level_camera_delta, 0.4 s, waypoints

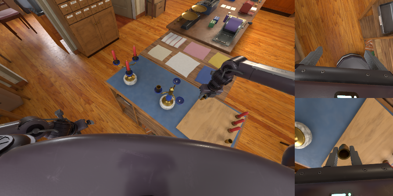R 372 615 346, 0 100 2, 100 0 -7, 29. L -377 617 144, -16 95 26, 86 1 51, 110. Base. Camera 1538, 0 88 48, 100 0 0

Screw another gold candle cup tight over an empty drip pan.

R406411581509448496493 L500500500 B500500500
